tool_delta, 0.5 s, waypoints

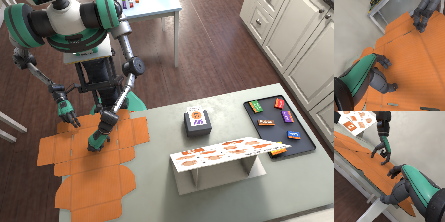R -527 910 483, 29 83 -48, 42 -56 -71, 64, tips 16 6 124, 24 85 125, 6 85 125, -10 40 66, -21 39 59. L -370 910 355, 1 100 0, 84 0 54, 57, tips 15 -10 124, 24 -83 125, 6 -81 124, -10 -40 64, -21 -39 58. Base. Camera 927, -3 86 52, 100 4 0

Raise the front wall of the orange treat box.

R494547463500500500486t498505500i500500500m500500500r500500500l500500500 L501501509499501500497t500497500i500501500m500498500r500499496l501499497 B500500500
